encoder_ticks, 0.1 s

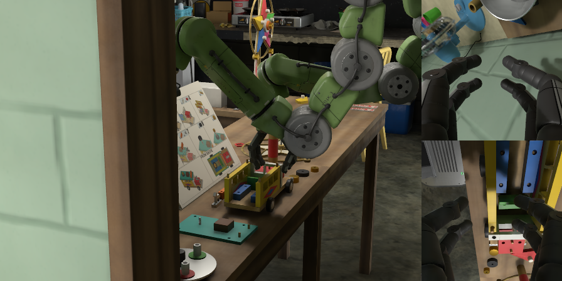R joints -19 -37 56 83 45 -126 64, 360 -101 113, 1 0 -100, 100 0 1, 59, tips 19 -38 146, 18 37 146, -18 37 147, -18 -37 147. L joints 16 2 18 116 144 110 99, 575 338 320, 68 20 -71, -68 54 -50, 27, tips 18 21 146, 18 -22 147, -18 -22 147, -18 21 147. Torso joints 833. Base. Camera -210 1567 677, 40 -88 -27, -91 -41 -1
1830,1625,2681,2997,2555,612,2773,59,19,-38,146,18,37,146,-18,37,147,-18,-37,147,2225,2067,2255,3366,3682,3304,3179,27,18,21,146,18,-22,147,-18,-22,147,-18,21,147,833,0,0,2048

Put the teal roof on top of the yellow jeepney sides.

1821,1577,2700,3070,2557,613,2737,60,19,-38,146,18,38,146,-18,38,147,-18,-38,147,2225,2066,2256,3367,3682,3304,3178,26,18,21,146,18,-21,147,-18,-21,147,-18,22,147,833,0,0,2048
